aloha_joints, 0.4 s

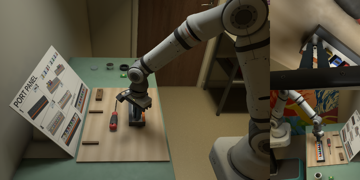R joints 28 23 116 0 41 -70, 469 -217 58, 0 0 -100, 66 -75 0, 7. Torso joints 461. Base. Camera 529 409 674, -6 -80 -60, -100 5 3
[0.489, 0.400, 2.021, 0.004, 0.723, -1.215, 0.07, 0.461, 0.000, 0.000, 0.000]

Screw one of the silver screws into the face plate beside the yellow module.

[0.490, 0.399, 2.020, 0.003, 0.728, -0.924, 0.00, 0.461, 0.000, 0.000, 0.000]
